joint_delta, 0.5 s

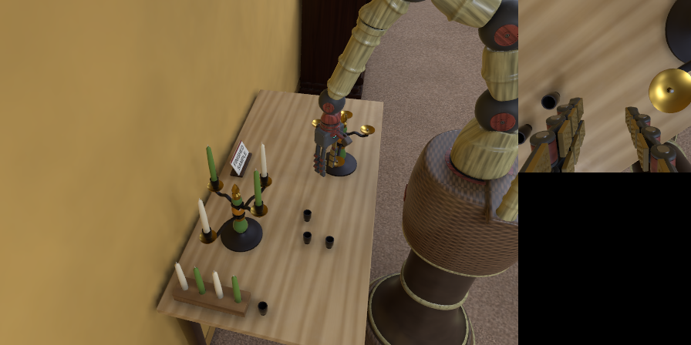R joints 3 16 41 104 -1 19 28, 482 -26 196, 0 0 -100, -50 -86 0, 46. Torso joints 419. Base. Camera 301 1000 1177, 28 -66 -70, -94 -35 -5

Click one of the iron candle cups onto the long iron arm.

R424589518429515462339500 B500500500
